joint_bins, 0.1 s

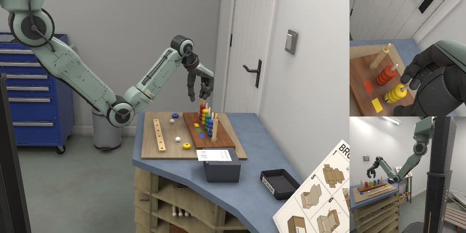R joints -22 34 104 7 -101 -9, 648 278 997, 0 -1 -100, 83 56 -1, 41, tips 19 26 148, 31 86 150, 8 86 150, -13 48 79. Torso joints 607. Base. Camera 391 -1043 1474, 11 91 -39, 99 -10 4

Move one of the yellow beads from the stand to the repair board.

130 133 116 133 134 120 91 128 128 128 128 128 128 128 128 128 128 128 128 128 128 128 128
